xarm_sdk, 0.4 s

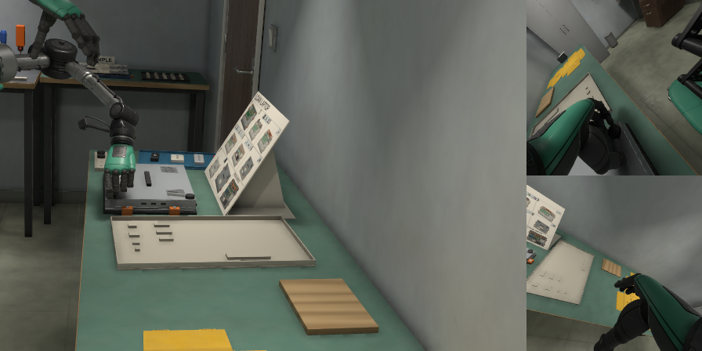R 438 -196 443, 0 0 -100, 100 0 0, 96, tips 15 -12 123, 21 106 124, 4 106 125, -13 107 122, -28 104 102. L 450 170 38, 0 1 -100, -14 99 1, 16, tips 18 -25 106, 17 -68 108, 6 -43 74, -10 -40 65, -21 -39 59. Base. Camera 906 -1664 658, -4 96 -27, 99 6 8
right.set_servo_cartesian([438.1, -195.5, 442.8, -180.0, 0.0, 90.0])
right.set_gripper_position(850)
right.move_thumb(15.0, -12.0, 123.1)
right.move_index(21.1, 105.6, 124.2)
right.move_middle(3.9, 106.3, 125.3)
right.move_ring(-12.5, 106.7, 121.6)
right.move_little(-28.2, 104.4, 102.2)
left.set_servo_cartesian([450.5, 169.8, 38.0, 179.4, -0.2, -171.8])
left.set_gripper_position(140)
left.move_thumb(17.5, -25.2, 106.1)
left.move_index(17.5, -68.4, 107.7)
left.move_middle(6.1, -43.5, 74.1)
left.move_ring(-9.5, -39.5, 65.2)
left.move_little(-21.3, -39.0, 59.1)
base.move(0.0, 0.0, 0.0)

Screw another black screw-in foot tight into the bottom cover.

right.set_servo_cartesian([438.2, -195.7, 442.8, -180.0, 0.1, 90.0])
left.set_servo_cartesian([449.3, 170.0, 39.1, 179.7, 0.3, -137.0])
left.set_gripper_position(141)
left.move_thumb(17.4, -24.6, 106.8)
left.move_index(17.5, -68.1, 107.7)
left.move_middle(6.1, -43.5, 74.2)
left.move_ring(-9.5, -40.6, 65.8)
left.move_little(-20.7, -39.5, 58.5)
base.move(-0.1, -0.1, 0.0)
